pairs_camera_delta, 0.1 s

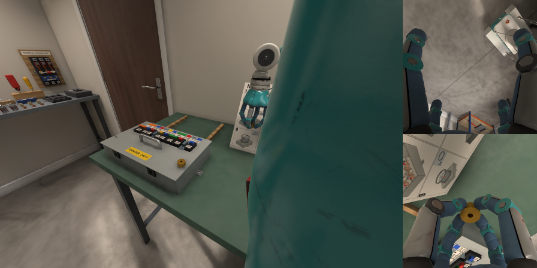R 184 -37 496, -1 86 51, -61 40 -69, 19, tips 0 -15 123, 16 0 123, 0 17 123, -16 0 123. L -470 -36 -102, 0 87 50, 50 -43 75, 126, tips 0 73 123, 73 0 123, 0 -73 123, -73 0 123. Base. Head -60 30. Camera 366, 0 -87 -50

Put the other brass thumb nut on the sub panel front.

R: position x=+0 y=+0 z=+0 rotation rx=+0.1 ry=-0.1 rz=+0.1 grip=-15 thumb thumb_x=+0 thumb_y=+9 thumb_z=-5 index index_x=-12 index_y=+0 index_z=-6 middle middle_x=-1 middle_y=-14 middle_z=-7 ring ring_x=+14 ring_y=+0 ring_z=-7 | L: position x=+1 y=+0 z=-1 rotation rx=+0.1 ry=-0.1 rz=+0.1 thumb thumb_x=+0 thumb_y=+0 thumb_z=+0 | base forward=+38 left=+0 turn_left=-0.2
